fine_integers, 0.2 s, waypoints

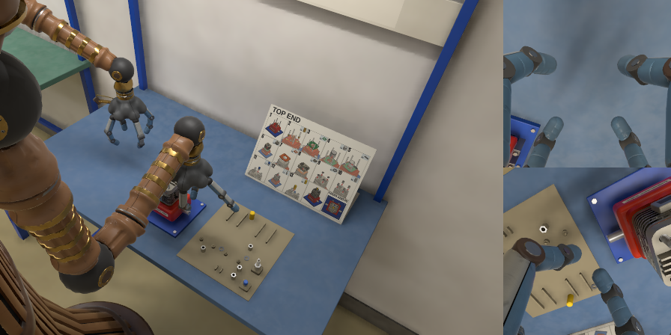R 490 -41 160, -1 1 -100, 79 62 0, 26, tips 0 -23 179, 146 0 157, 0 23 179, -146 0 158. L 499 396 115, 0 0 -100, -1 100 0, 101, tips 0 60 179, 61 0 179, 0 -60 179, -60 0 179. Base. Camera 72 -745 1108, 49 52 -69, 78 -62 9
48996,-4092,15970,-13715,-28152,-51,2630,0,-2305,17864,14589,-3,15739,15,2285,17910,-14586,-10,15764,49926,39645,11489,162,-31380,22,10099,0,6032,17865,6055,49,17904,-17,-6028,17863,-6036,36,17879,0,0,0

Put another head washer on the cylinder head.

50536,-8384,13508,-14135,-28075,-19,2629,0,-2367,17918,14554,-3,15791,9,2293,17882,-14617,-11,15747,49930,39625,11491,160,-31377,11,10082,0,6038,17862,6155,47,17902,-16,-5998,17859,-6047,36,17874,1,4,0
